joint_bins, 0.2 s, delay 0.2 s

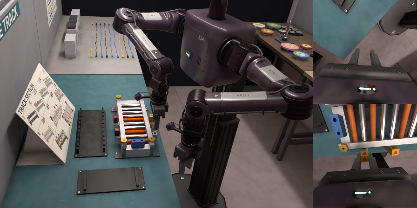R joints 97 1 -111 109 -67 0 34, 321 50 114, 0 0 -100, -30 -95 0, 21. L joints 105 82 -118 123 -78 -6 -120, 355 349 137, 0 0 -100, -94 -34 0, 33. Torso joints 856. Base. Camera 862 966 898, -43 -73 -53, -89 46 8

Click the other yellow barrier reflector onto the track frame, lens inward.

128 129 128 129 128 128 128 1 128 128 128 128 128 128 128 76 128 128 128 128
